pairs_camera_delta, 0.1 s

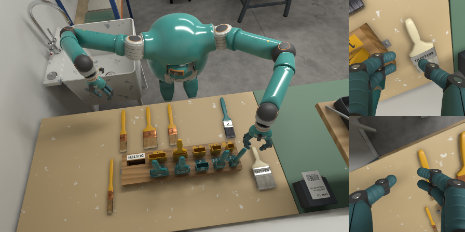R -364 -104 1019, 5 48 87, 98 17 -15, 34, tips 0 -26 145, 12 25 146, -12 25 146. L 373 141 906, 11 66 74, 91 22 -34, 37, tips 0 28 145, 12 -26 146, -12 -26 147. Base. Camera 1010, -5 -47 -88

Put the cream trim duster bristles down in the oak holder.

R: position x=+0 y=+0 z=+0 thumb thumb_x=+0 thumb_y=+1 thumb_z=+0 index index_x=+0 index_y=+0 index_z=+0 middle middle_x=+0 middle_y=-1 middle_z=+0 | L: position x=+26 y=+13 z=+14 rotation rx=+6.3 ry=-14.4 rz=-15.3 grip=-1 thumb thumb_x=+0 thumb_y=+0 thumb_z=+0 index index_x=+0 index_y=+0 index_z=+0 middle middle_x=+0 middle_y=+0 middle_z=+0 | base forward=+0 left=+0 turn_left=+0.0
